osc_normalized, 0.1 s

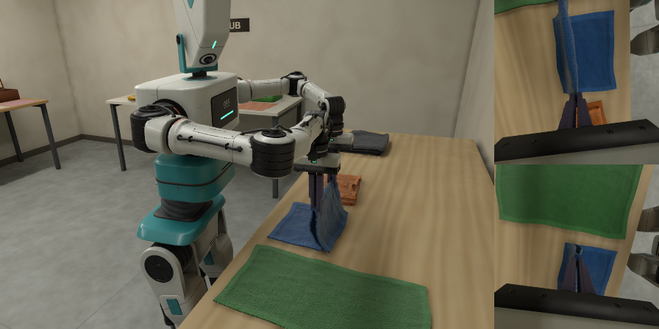R 416 3 940, 4 0 -100, -99 14 -4, 5. L 444 218 939, 4 0 -100, -99 12 -4, 5. Base. Camera 511 -926 1436, -29 88 -36, 95 30 -3

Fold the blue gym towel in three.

[-0.054, 0.014, -0.015, 0.006, -0.011, -0.002, 1.00, -0.048, 0.014, -0.016, 0.000, -0.017, -0.001, 1.00, 0.000, 0.000, 0.000]
